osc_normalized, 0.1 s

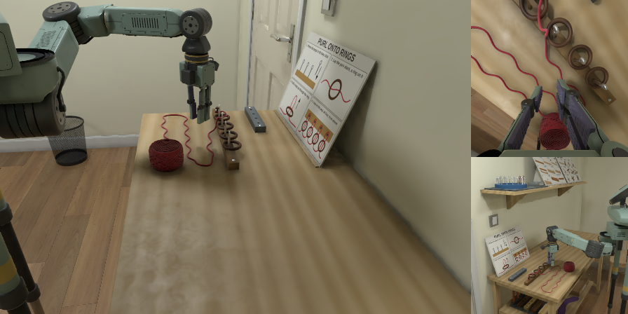R 635 52 95, 1 0 -100, 35 -94 0, 26. Base. Camera 194 -746 462, 51 71 -49, 82 -57 4

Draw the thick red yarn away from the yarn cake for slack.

[-0.073, -0.037, -0.015, -0.003, -0.001, -0.083, 0.57, 0.000, 0.000, 0.000]
